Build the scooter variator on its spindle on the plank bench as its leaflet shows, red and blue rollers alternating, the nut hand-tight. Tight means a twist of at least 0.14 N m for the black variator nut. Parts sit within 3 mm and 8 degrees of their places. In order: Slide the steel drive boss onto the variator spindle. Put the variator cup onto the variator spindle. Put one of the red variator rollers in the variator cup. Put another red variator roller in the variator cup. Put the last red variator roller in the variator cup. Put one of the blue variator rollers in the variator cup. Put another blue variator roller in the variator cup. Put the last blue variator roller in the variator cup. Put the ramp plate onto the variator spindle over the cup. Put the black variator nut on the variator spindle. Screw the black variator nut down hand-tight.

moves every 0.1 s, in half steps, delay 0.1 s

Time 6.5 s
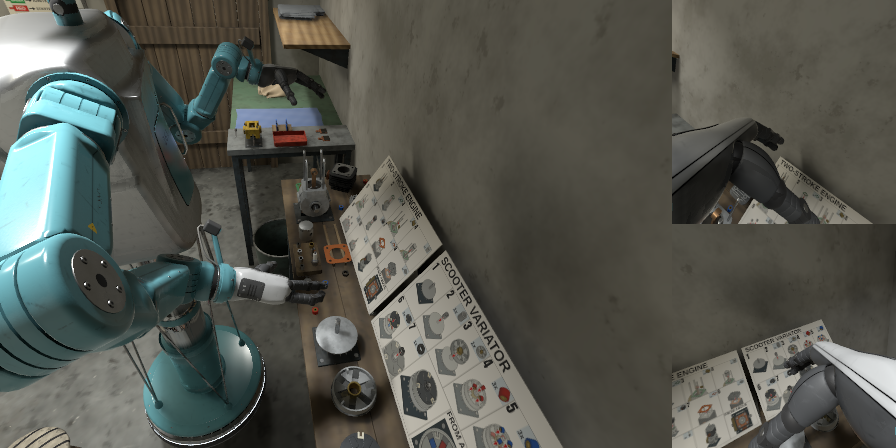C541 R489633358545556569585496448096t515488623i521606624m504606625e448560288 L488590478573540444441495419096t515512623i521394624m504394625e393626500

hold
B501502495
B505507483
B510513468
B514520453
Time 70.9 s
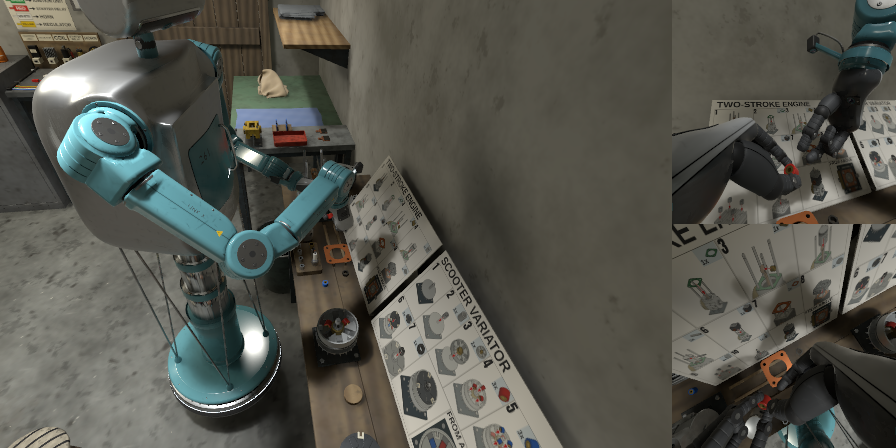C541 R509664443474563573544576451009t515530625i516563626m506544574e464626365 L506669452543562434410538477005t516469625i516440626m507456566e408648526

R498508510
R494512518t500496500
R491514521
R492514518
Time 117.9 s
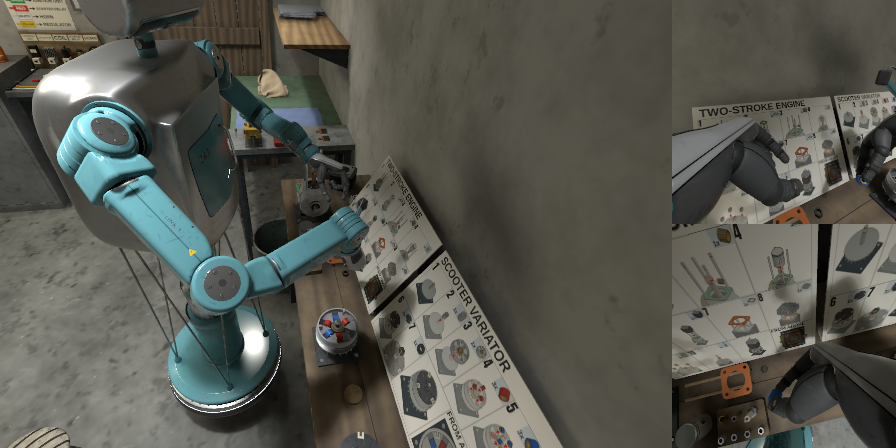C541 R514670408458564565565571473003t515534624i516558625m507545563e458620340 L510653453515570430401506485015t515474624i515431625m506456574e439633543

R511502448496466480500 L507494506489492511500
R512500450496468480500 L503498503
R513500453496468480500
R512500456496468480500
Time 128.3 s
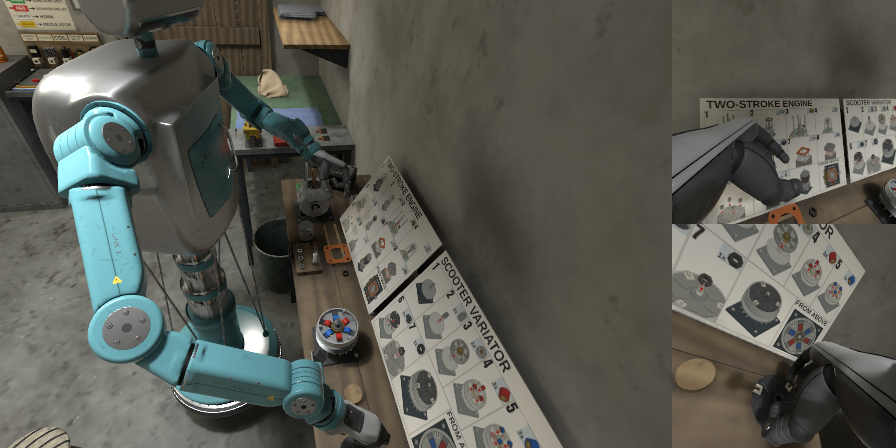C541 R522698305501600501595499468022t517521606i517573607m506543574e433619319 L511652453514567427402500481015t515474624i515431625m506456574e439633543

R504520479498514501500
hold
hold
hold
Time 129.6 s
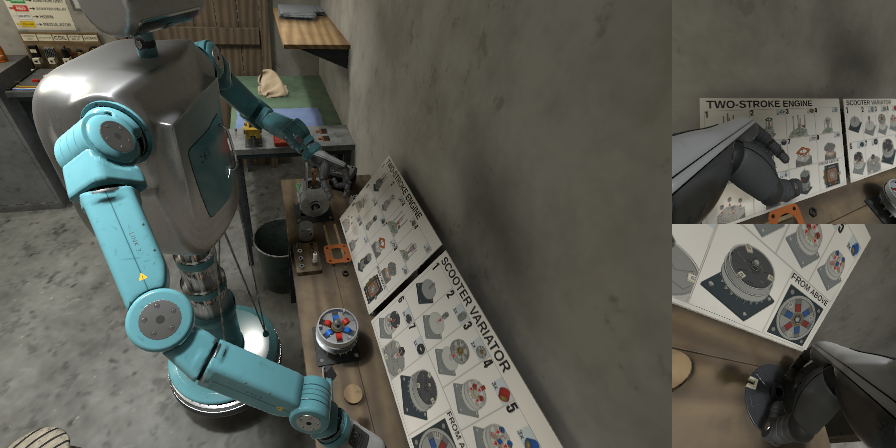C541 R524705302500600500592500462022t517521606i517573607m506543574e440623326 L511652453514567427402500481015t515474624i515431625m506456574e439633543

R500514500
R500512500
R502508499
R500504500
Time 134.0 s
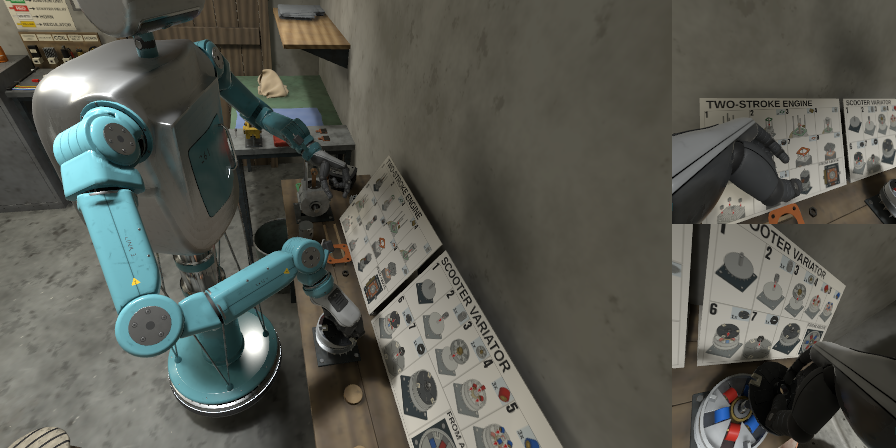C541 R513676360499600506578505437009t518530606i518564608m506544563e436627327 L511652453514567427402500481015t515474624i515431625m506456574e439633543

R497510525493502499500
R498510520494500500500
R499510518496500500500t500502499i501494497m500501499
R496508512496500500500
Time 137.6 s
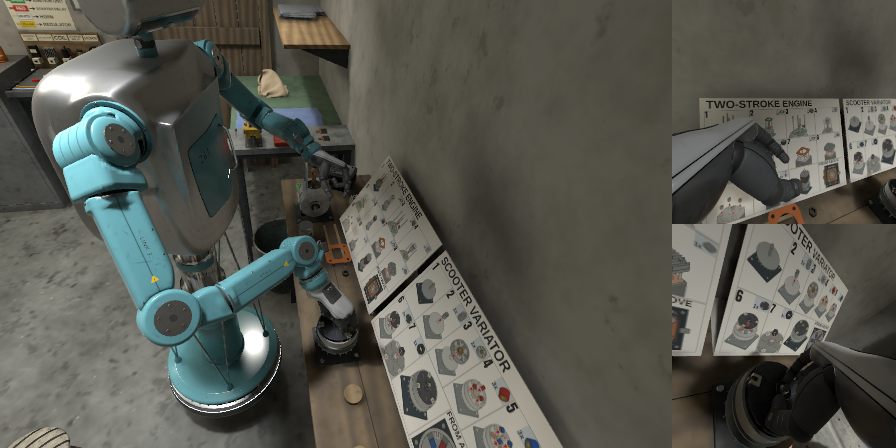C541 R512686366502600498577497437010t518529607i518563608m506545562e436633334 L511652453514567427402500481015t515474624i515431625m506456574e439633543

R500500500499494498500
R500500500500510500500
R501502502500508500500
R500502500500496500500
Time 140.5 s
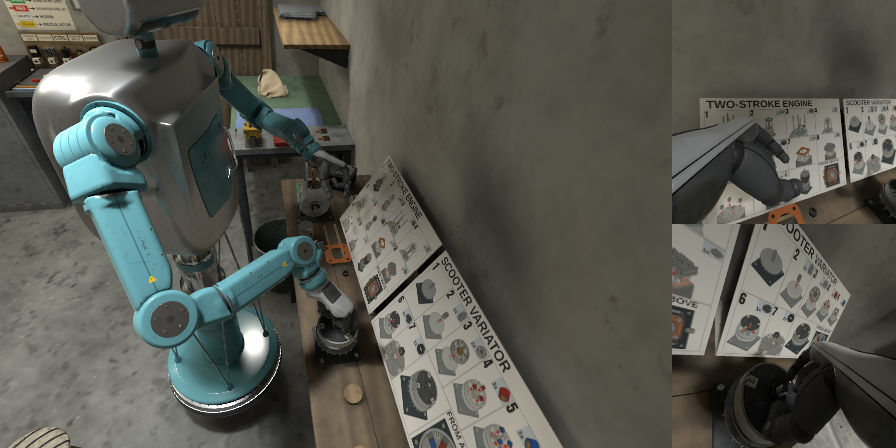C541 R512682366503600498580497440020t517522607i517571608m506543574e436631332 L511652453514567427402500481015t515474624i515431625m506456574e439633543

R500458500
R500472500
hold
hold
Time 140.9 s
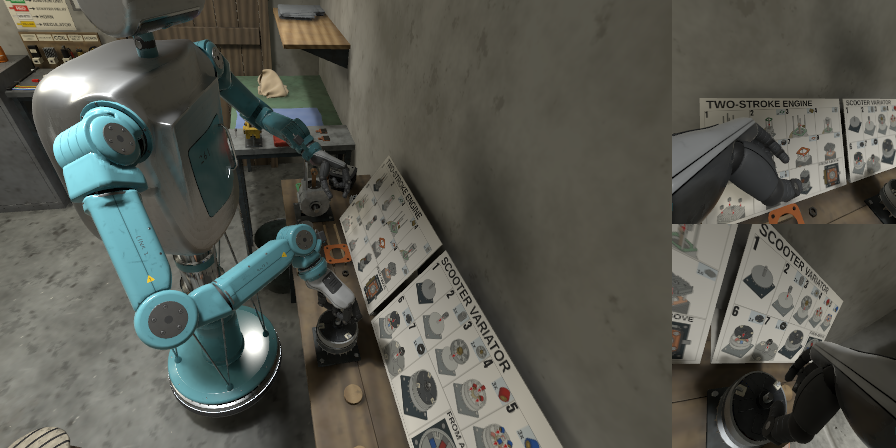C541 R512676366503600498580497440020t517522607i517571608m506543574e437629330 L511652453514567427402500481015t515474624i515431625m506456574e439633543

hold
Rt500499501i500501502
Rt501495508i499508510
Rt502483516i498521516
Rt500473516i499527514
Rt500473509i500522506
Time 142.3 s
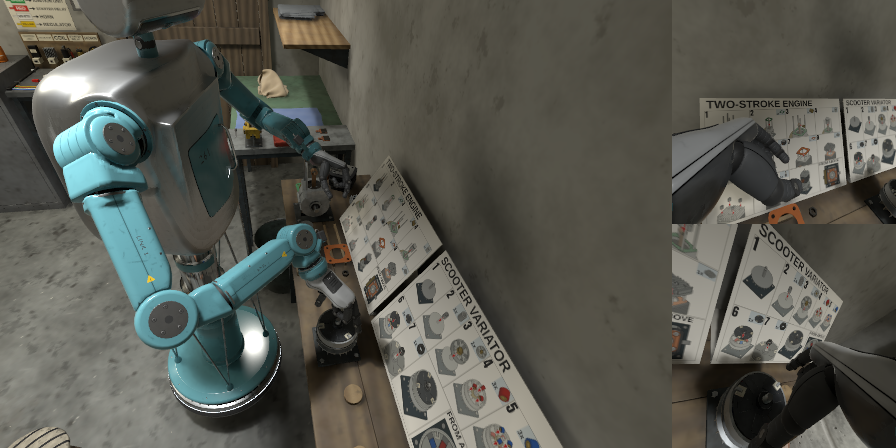C541 R512676366503600498580497440072t515488623i515605624m506543574e437629331 L511652453514567427402500481015t515474624i515431625m506456574e439633543

hold
R504496509500494500500t500505502i500490502
R506492519500488500500t500511502i500484502
R508490534500478500500t500511501i500484501e513492499
R510490544500468500500t500512500i500489500
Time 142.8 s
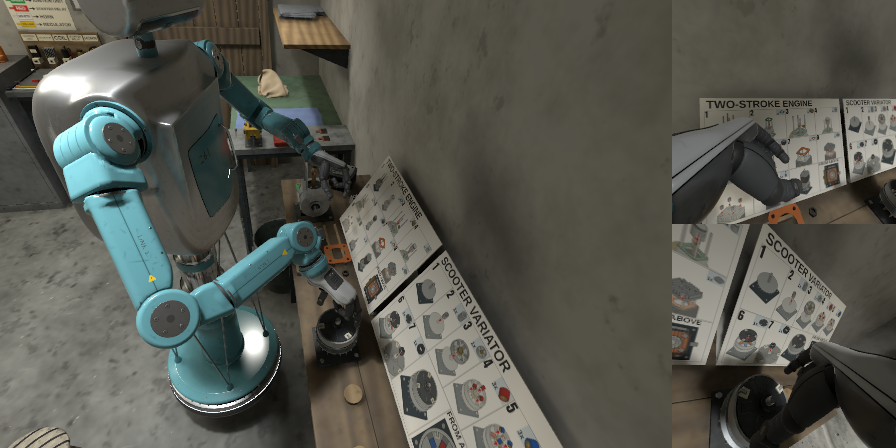C541 R513675371503600498587497450053t515498625i515589626m506543574e439629331 L511652453514567427402500481015t515474624i515431625m506456574e439633543

R510494550500464500500t500510500i500490500
R510500554501462502500t500511500i500489500
R508506555501460502500t500512500i500489500
R506512556500460500500t500510500i500489500
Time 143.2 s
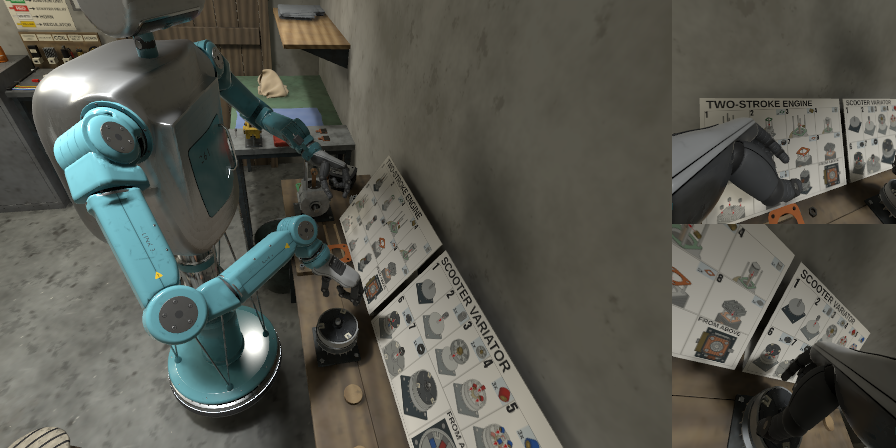C541 R515675381503600499596497472036t515509625i515578626m506543574e441628332 L511652453514567427402500481015t515474624i515431625m506456574e439633543

R504518557500460500500t500510500i500495500
R504522557503460501500t500509500i500494500
R504524557503460501500t500509500
R504526557500462500500t500500499i500494499e517498515
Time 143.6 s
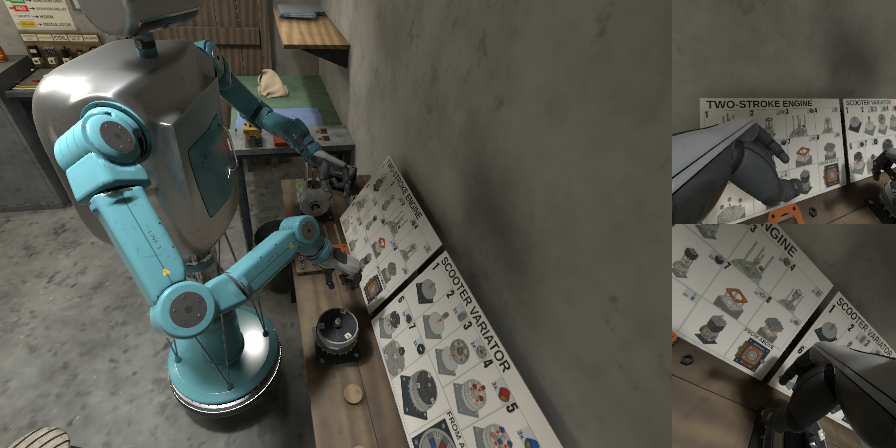C541 R516679393502600500600498501021t515521625i516571626m506543574e444629335 L511652453514567427402500481015t515474624i515431625m506456574e439633543

R503530555500462500500t500505499i500491498m500500497
R503532555500460500500t500503500i500499500m500501500
R503532553500460500500t500504500i500499500m500501500
R503532553500460500500t500500501i500504501m500500502
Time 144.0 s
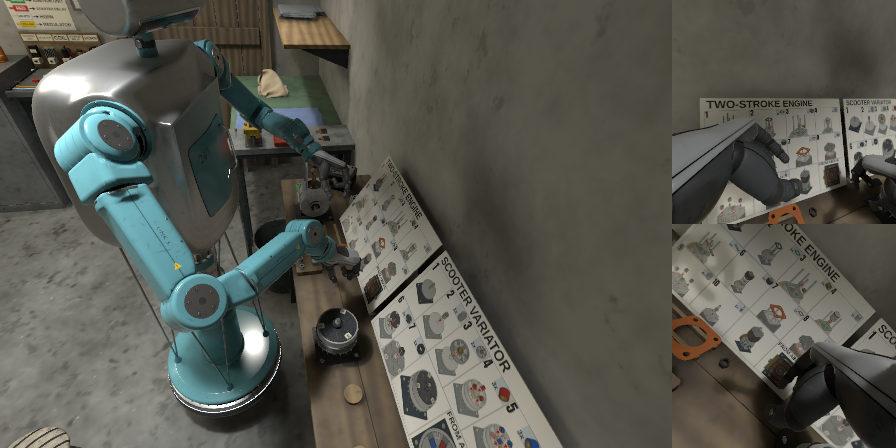C541 R516685404502600500596498529016t515524624i516567625m506544573e448629339 L511652453514567427402500481015t515474624i515431625m506456574e439633543

R504532550501462502500t500501500
R504530550501462502500
R505528548501460502500t500501500
R506526545500460500500
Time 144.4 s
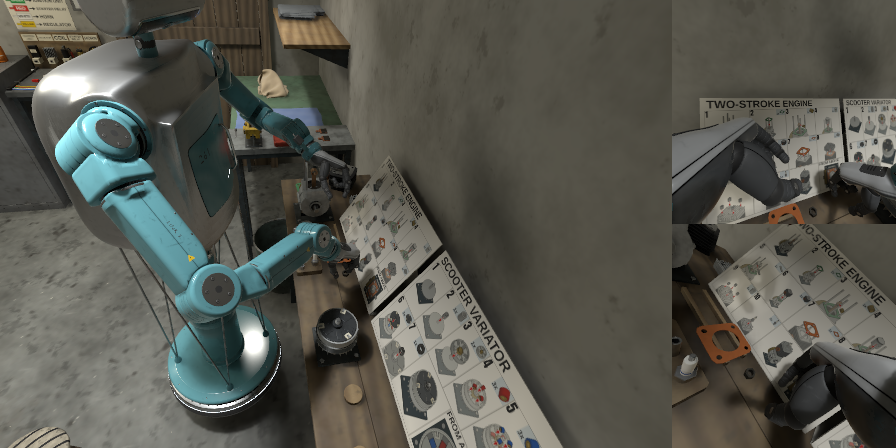C541 R517692415501600500584499555016t515525624i516569625m506543574e453628345 L511652453514567427402500481015t515474624i515431625m506456574e439633543

R508524544500462500500
R507522543501466502500
R506516534501474502500
R506510524500482500500
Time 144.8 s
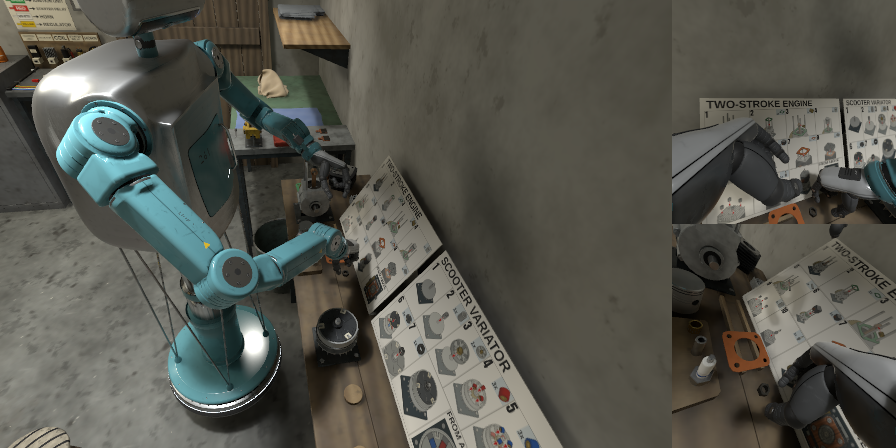C541 R518696423500600500568500573016t515525625i516569625m506543574e459626352 L511652453514567427402500481015t515474624i515431625m506456574e439633543

R503504512
hold
hold
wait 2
R500500500500504500500
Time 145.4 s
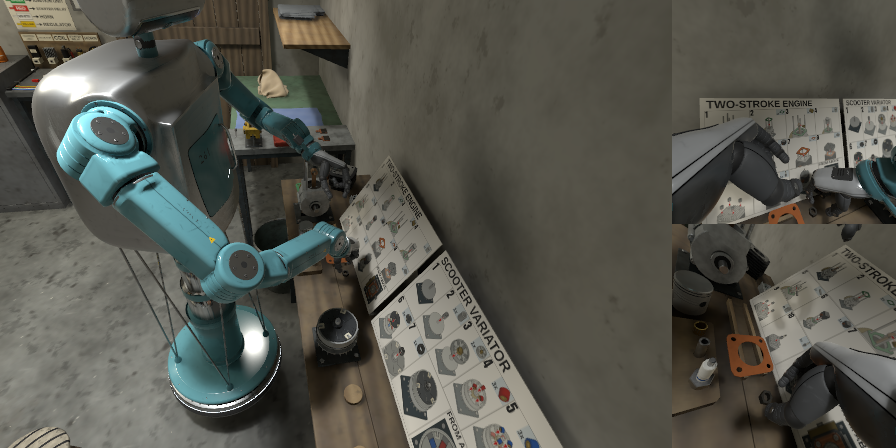C541 R519697425500600500565500576016t515525625i516569625m506543574e460626353 L511652453514567427402500481015t515474624i515431625m506456574e439633543

R498500501500512500500
R499500503503522501500
R499500503502530499500e488516503
R498500505500534500500
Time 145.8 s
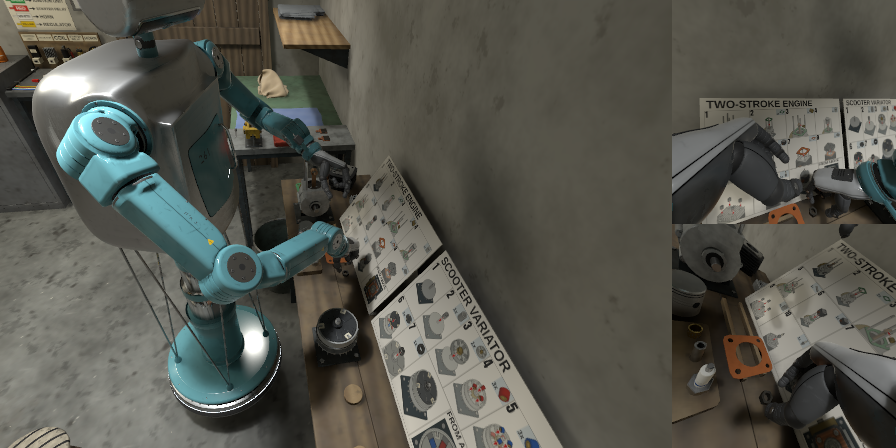C541 R519697425500600501575499566016t515525625i516569625m506543574e458628353 L511652453514567427402500481015t515474624i515431625m506456574e439633543

R499500503500536500500
R499500503500538500500
R500500500500538500500
R499500503500536500500
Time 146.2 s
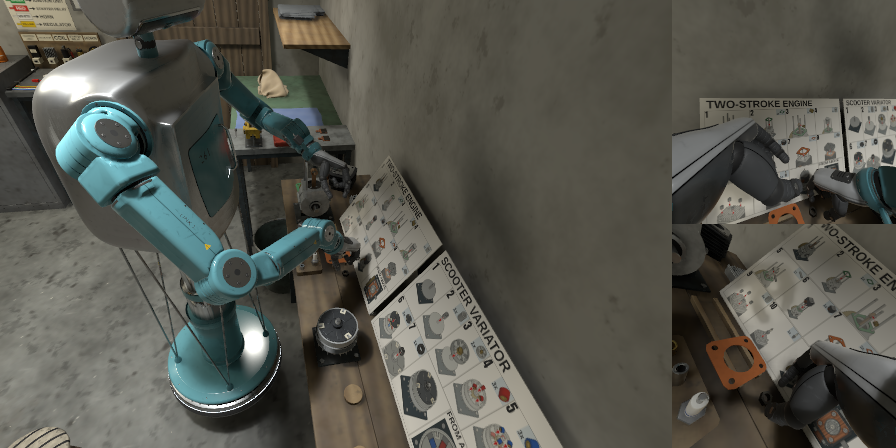C541 R518697426500600501590499544016t515525625i516569625m506543574e454633356 L511652453514567427402500481015t515474624i515431625m506456574e439633543

R500500500500532500500
R501500502500524500500
R501502502498518501500
hold
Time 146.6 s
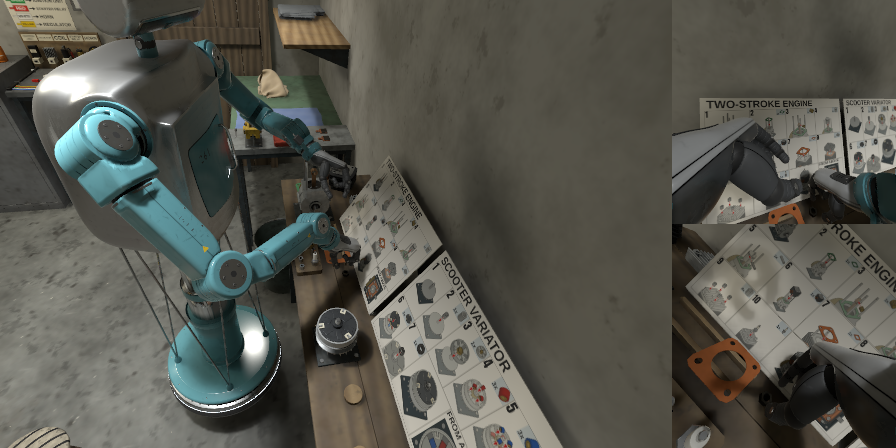C541 R519697426500600501596500527016t515525625i516569625m506543574e452636360 L511652453514567427402500481015t515474624i515431625m506456574e439633543

hold
hold
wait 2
R504506498500498500500
R506514500500496500500
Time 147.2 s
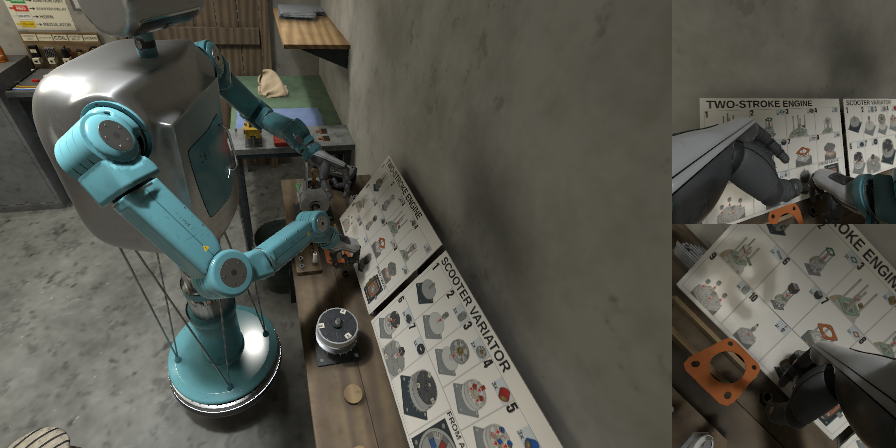C541 R519697426500600500597500525016t515525625i516569625m506543574e452636361 L511652453514567427402500481015t515474624i515431625m506456574e439633543

R507524501500494500500
R508528503500494500500
R505528502
R503524501
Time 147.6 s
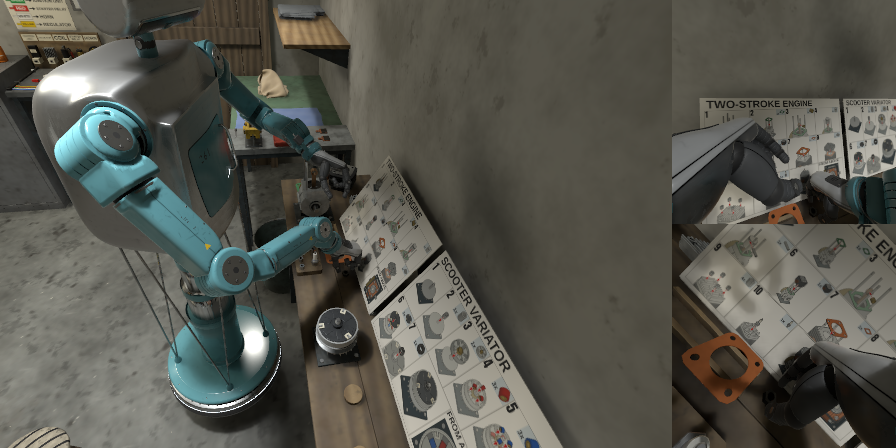C541 R520703426500600500596500529016t515525625i516569625m506543574e453637363 L511652453514567427402500481015t515474624i515431625m506456574e439633543

R500520500
R500514500
R500508500
hold
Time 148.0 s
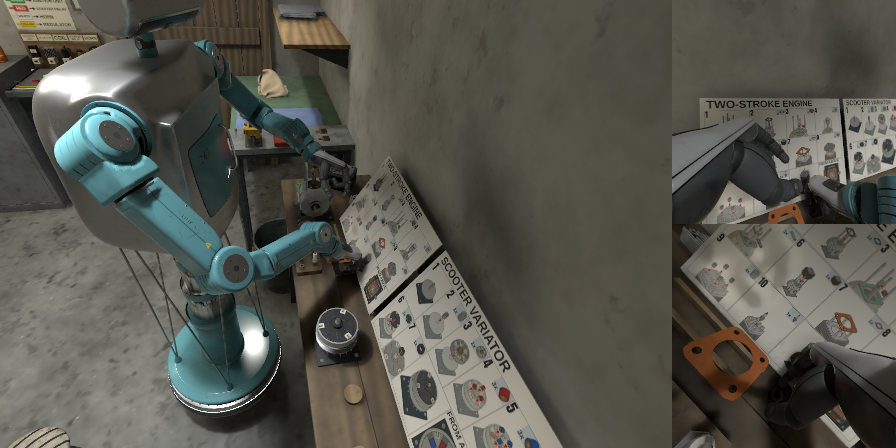C541 R520706426500600500596500529016t515525625i516568625m506543574e452637364 L511652453514567427402500481015t515474624i515431625m506456574e439633543

hold
Rt500504500i500497500
Rt500506500i500495500
hold
Rt500505500i500495500
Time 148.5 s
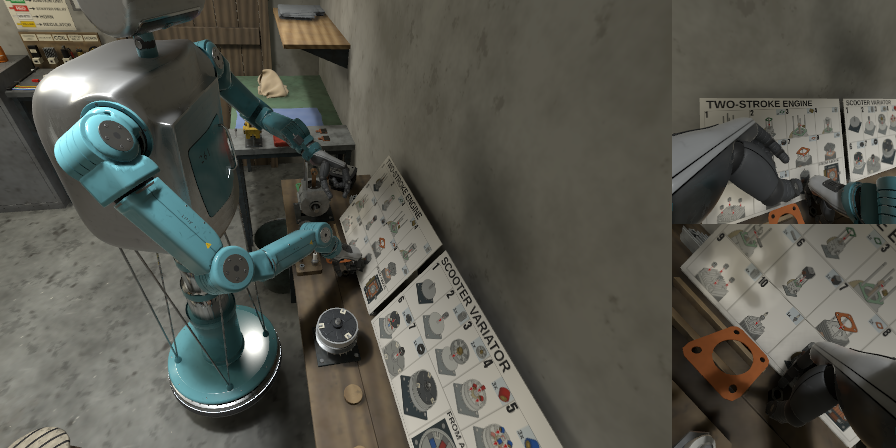C541 R520706426500600500596500529010t516530625i516565626m506543574e452637364 L511652453514567427402500481015t515474624i515431625m506456574e439633543

Rt500505500i500495500
Rt500505500i500494500
Rt500501499i500497499
Rt500505498i501494498m500500499
Rt500509497i501490497m500500497
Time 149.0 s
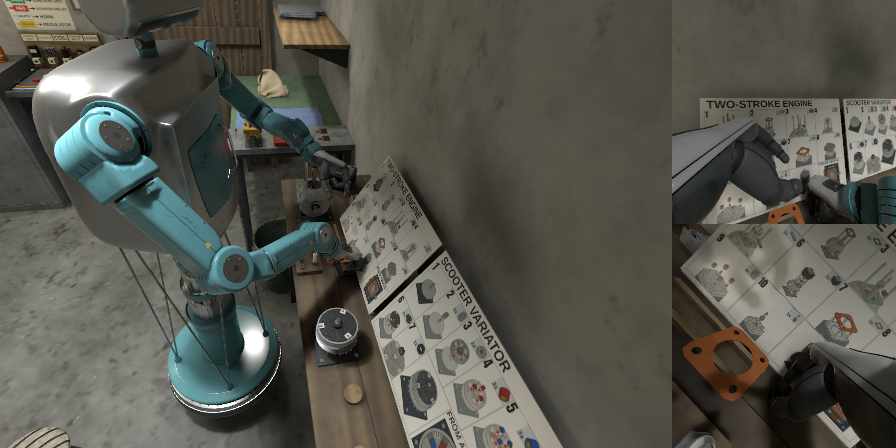C541 R520706426500600500596500529006t515532625i515563626m506543574e452637364 L511652453514567427402500481015t515474624i515431625m506456574e439633543

Rt501512497i502489497
Rt501511497m500500497
Rt501511497m500500497
Rm500500497
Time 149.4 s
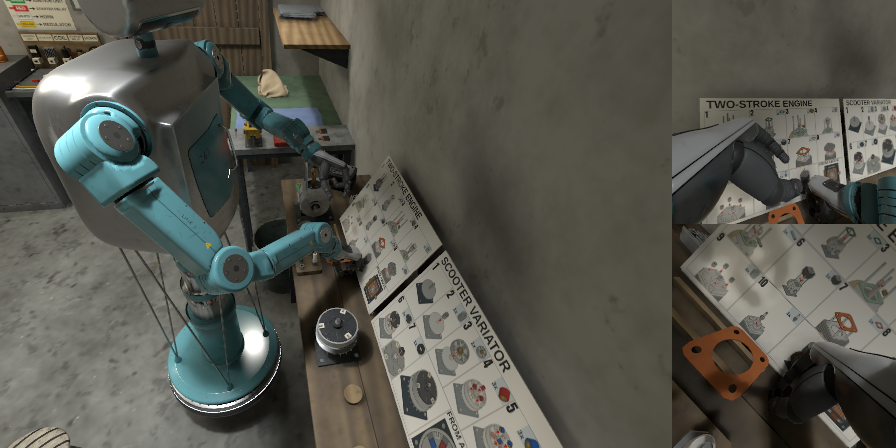C541 R520706426500600500596500529005t515533624i516562626m506544571e452637364 L511652453514567427402500481015t515474624i515431625m506456574e439633543

Rm500500497
hold
Rm500500497
R499496503
R499490503498498501500
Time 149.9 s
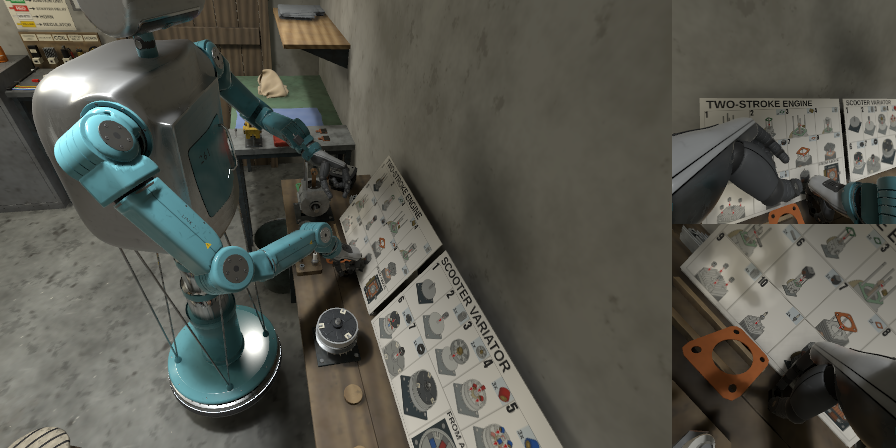C541 R520706426500600500596500529005t515533624i516562626m507544566e452637364 L511652453514567427402500481015t515474624i515431625m506456574e439633543

R503476503498496505500t502511497m500500497
R505458507498492512500
R506444504499486518500
R507438497498478522500m500501498e544454486
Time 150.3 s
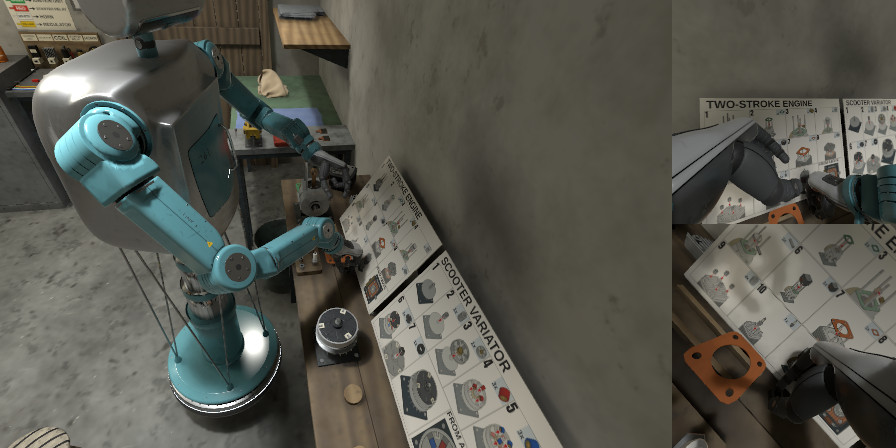C541 R520700427494600499594506533005t516533624i516562626m507544564e456634363 L511652453514567427402500481015t515474624i515431625m506456574e439633543

R507436486499472524500e543450478
R507436471500470522500e535452470
R506440456503468518500
R506444446506466515500
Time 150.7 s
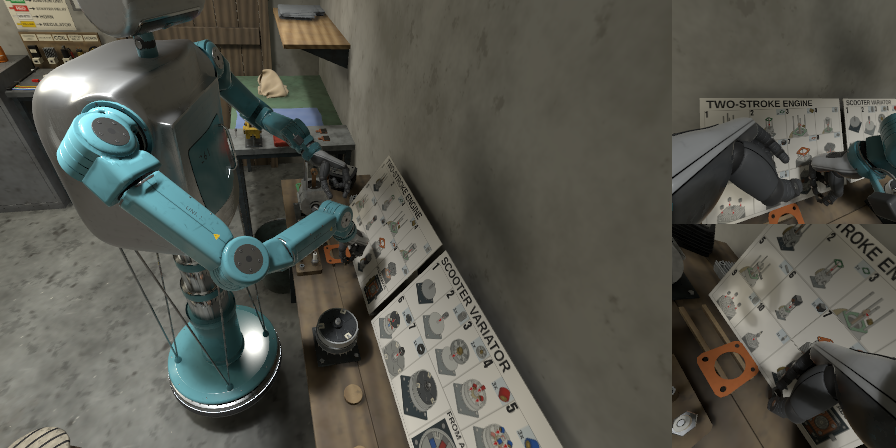C541 R521685422479598496582520553005t516533624i516562626m507545562e463624357 L511652453514567427402500481015t515474624i515431625m506456574e439633543

R502450438509464511500
R503456434509464507500
R501464430509464505500
R499470431510464502500
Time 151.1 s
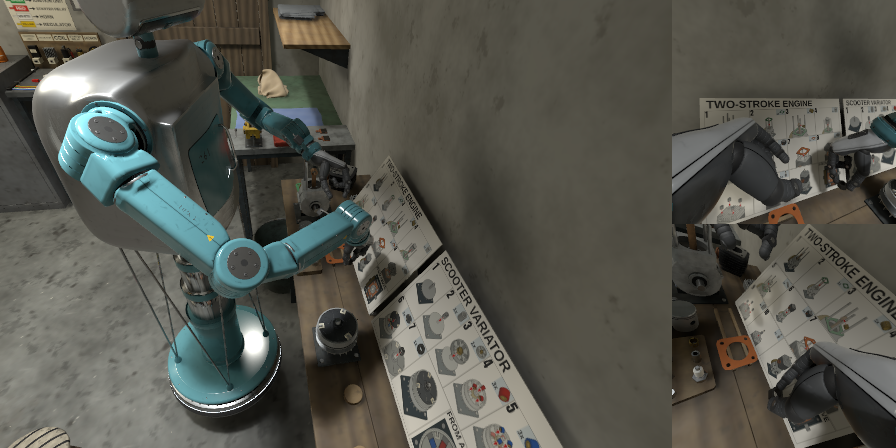C541 R521676408475597495565521573005t516533624i516562626m507545562e464618347 L511652453514567427402500481015t515474624i515431625m506456574e439633543

R498474432509464501500
R496478432510464498500
R495484435509464496500
R492488438508464494500
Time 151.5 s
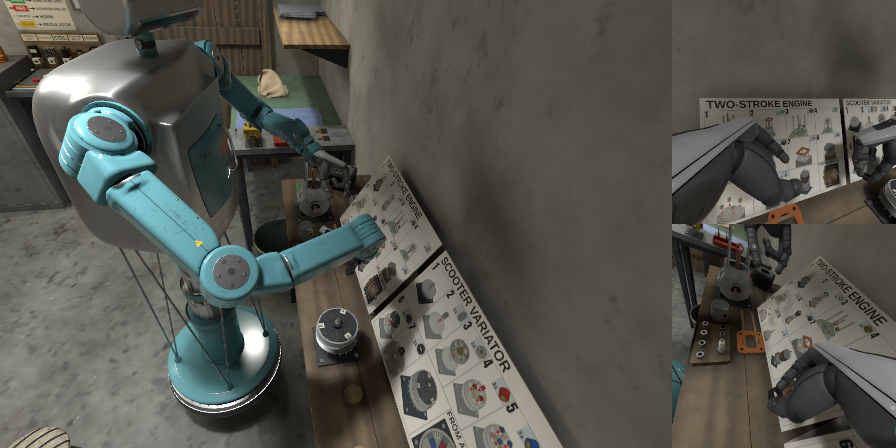C541 R521671394477597496544514589005t516533624i516562626m507545562e461616340 L511652453514567427402500481015t515474624i515431625m506456574e439633543

R491492443508464492500
R490494446508464492500
R489498448507464491500
R490502450507466491500
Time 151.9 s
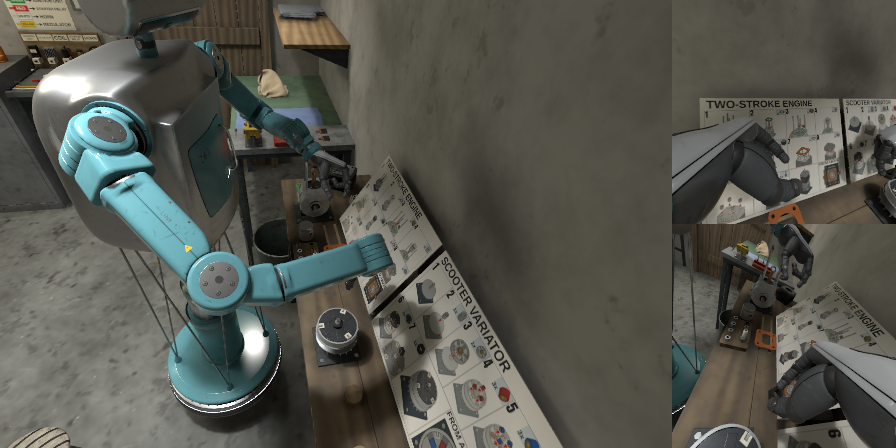C541 R519670384483598497523507597005t516533624i516562626m507545562e459614336 L511652453514567427402500481015t515474624i515431625m506456574e439633543

R488506455506466489500
R487506458506464489500
R486508460504466490500
R485512465504468490500
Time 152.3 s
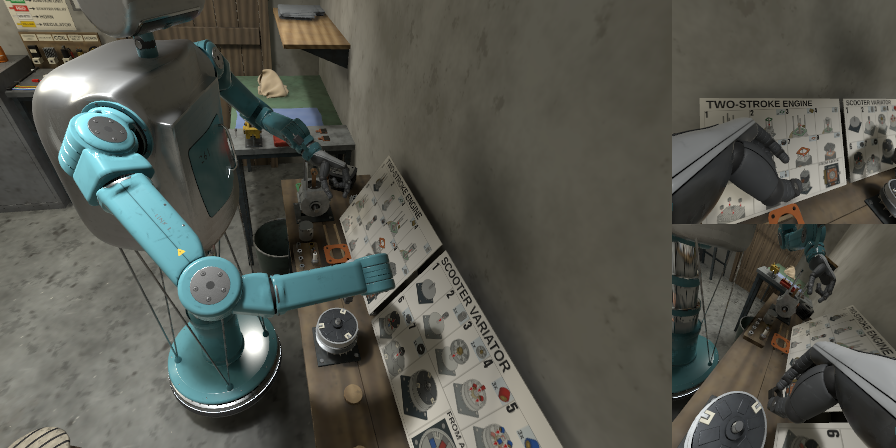C541 R517671375492600498498502600005t516533624i516562626m507545562e457614334 L511652453514567427402500481015t515474624i515431625m506456574e439633543

R484516468504474490500
R482518468503478492500
R484516472500486496500
R490512480500490496500
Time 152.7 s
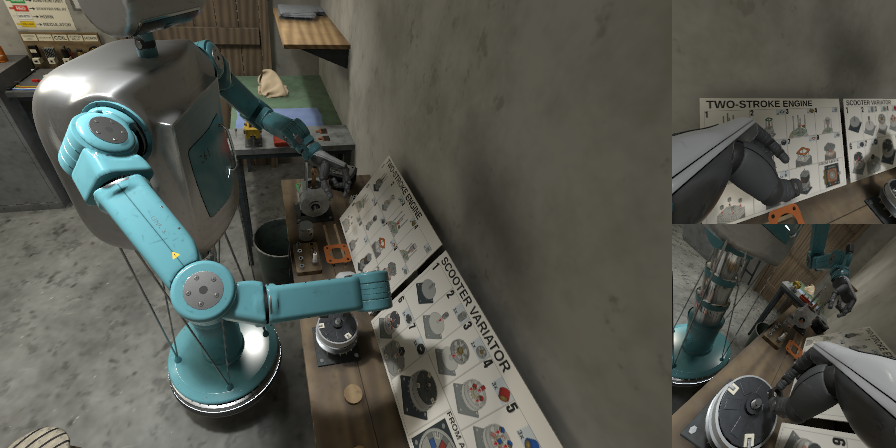C541 R514674368498600500481500598005t516533624i516562626m507545562e455615332 L511652453514567427402500481015t515474624i515431625m506456574e439633543

R494508490
hold
hold
hold
